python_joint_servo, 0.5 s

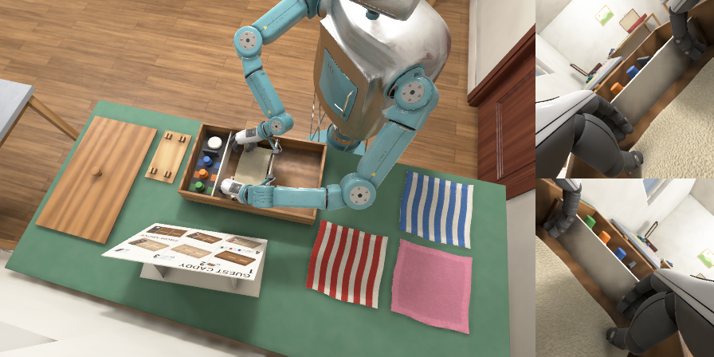R joints 88 0 -116 89 37 -97 131, 512 -27 36, 23 -13 -96, 84 -47 26, 25, tips 16 27 124, 21 67 125, 4 67 125. L joints 57 28 -53 69 75 -41 -30, 628 115 37, 17 -19 -97, -63 73 -26, 27, tips 15 -24 124, 21 -66 125, 4 -67 125. Torso joints 293. Base. Camera 628 518 1063, -13 -35 -93, -89 45 -4
right.servo_j([1.528, -0.001, -2.033, 1.559, 0.653, -1.696, 2.293])
right.gripper.move(0.025)
right.move_thumb(0.016, 0.027, 0.124)
right.move_index(0.021, 0.067, 0.125)
right.move_middle(0.004, 0.067, 0.125)
left.servo_j([0.989, 0.481, -0.933, 1.210, 1.304, -0.716, -0.516])
left.gripper.move(0.027)
left.move_thumb(0.015, -0.024, 0.124)
left.move_index(0.021, -0.066, 0.125)
left.move_middle(0.004, -0.067, 0.125)
torso.move(0.293)
base.move(0.000, 0.000, 0.000)

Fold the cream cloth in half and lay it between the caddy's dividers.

right.servo_j([1.556, 0.009, -1.999, 1.596, 0.682, -1.723, 2.274])
right.gripper.move(0.029)
right.move_thumb(0.014, 0.022, 0.125)
right.move_index(0.021, 0.066, 0.125)
right.move_middle(0.004, 0.066, 0.125)
left.servo_j([1.001, 0.509, -0.929, 1.268, 1.284, -0.746, -0.463])
left.gripper.move(0.030)
left.move_thumb(0.013, -0.022, 0.125)
left.move_index(0.021, -0.067, 0.126)
left.move_middle(0.004, -0.066, 0.125)
